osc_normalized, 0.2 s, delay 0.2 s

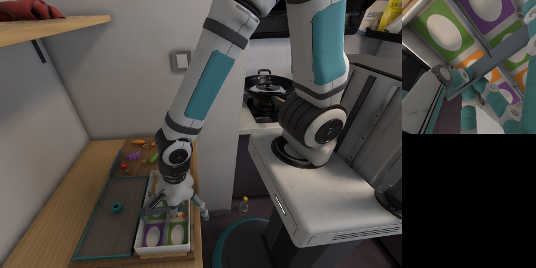R 423 39 100, 9 -6 -99, -9 -100 5, 0, tips 0 -6 145, 89 -29 145, 5 7 147, -6 7 146, -89 -29 145. Base. Camera 366 363 598, -7 -81 -59, -99 11 -3

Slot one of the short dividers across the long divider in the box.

[-0.003, 0.004, -0.037, 0.007, -0.014, -0.001, 0.73, 0.000, 0.000, 0.000, 0.000, 0.000, 0.000, 0.000, 0.000, 0.000, 0.000, 0.000, 0.000, 0.000, 0.000, 0.000, 0.000, 0.000, 0.000]
